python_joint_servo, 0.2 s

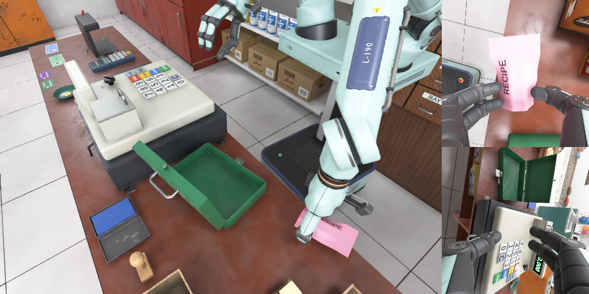R joints -65 28 -50 126 -10 -5 15, 618 -50 294, 68 20 -71, 68 19 71, 54, tips 0 -39 177, 15 37 178, -15 37 178. L joints -6 57 -48 82 14 55 145, 640 455 46, 1 0 -100, 93 36 1, 50, tips 0 39 163, 15 -34 161, -15 -34 160. Torso joints 542. Camera 957 610 625, -31 -62 -72, -86 50 -5
right.servo_j([-1.139, 0.496, -0.880, 2.206, -0.176, -0.089, 0.268])
right.gripper.move(0.054)
right.move_thumb(0.000, -0.039, 0.177)
right.move_index(0.015, 0.037, 0.178)
right.move_middle(-0.015, 0.037, 0.178)
left.servo_j([-0.111, 0.990, -0.846, 1.429, 0.243, 0.957, 2.539])
left.gripper.move(0.050)
left.move_thumb(0.000, 0.039, 0.163)
left.move_index(0.015, -0.034, 0.161)
left.move_middle(-0.015, -0.034, 0.160)
torso.move(0.542)

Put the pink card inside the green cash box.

right.move_index(0.015, 0.037, 0.179)
right.move_middle(-0.015, 0.038, 0.178)
left.servo_j([-0.146, 0.950, -0.870, 1.428, 0.199, 1.012, 2.523])
left.gripper.move(0.049)
left.move_thumb(0.000, 0.038, 0.163)
left.move_index(0.015, -0.033, 0.160)
left.move_middle(-0.015, -0.033, 0.160)
